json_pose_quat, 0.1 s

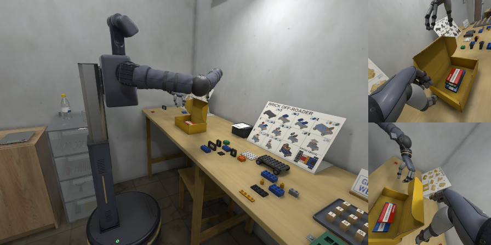R 613 -70 271, 8 24 -97, 31 92 25, 96, tips 15 -12 123, 21 101 126, 4 106 125, -12 107 122, -28 104 102. L 526 173 156, -1 -34 -94, -82 53 -19, 26, tips 15 -26 124, 21 -68 125, 4 -68 125, -12 -68 122, -27 -69 110. Base. Camera -91 -1088 477, 44 84 -32, 89 -46 3
{"right": {"position": [0.613, -0.070, 0.271], "rotation": [0.019, 0.162, 0.979, 0.126], "gripper": 0.096, "thumb": [0.015, -0.012, 0.123], "index": [0.021, 0.101, 0.126], "middle": [0.004, 0.106, 0.125], "ring": [-0.012, 0.107, 0.122], "little": [-0.028, 0.104, 0.102]}, "left": {"position": [0.526, 0.173, 0.156], "rotation": [0.085, 0.458, -0.872, 0.153], "gripper": 0.026, "thumb": [0.015, -0.026, 0.124], "index": [0.021, -0.068, 0.125], "middle": [0.004, -0.068, 0.125], "ring": [-0.012, -0.068, 0.122], "little": [-0.027, -0.069, 0.110]}, "base": [0.000, 0.000, 0.000]}

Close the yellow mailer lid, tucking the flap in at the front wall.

{"right": {"position": [0.617, -0.063, 0.247], "rotation": [0.022, 0.163, 0.978, 0.126], "thumb": [0.015, -0.012, 0.124], "index": [0.021, 0.105, 0.124], "middle": [0.004, 0.107, 0.126], "little": [-0.029, 0.104, 0.102]}, "left": {"position": [0.547, 0.177, 0.168], "rotation": [0.102, 0.541, -0.813, 0.190], "gripper": 0.027, "index": [0.021, -0.067, 0.125], "middle": [0.005, -0.067, 0.125], "little": [-0.027, -0.070, 0.110]}}
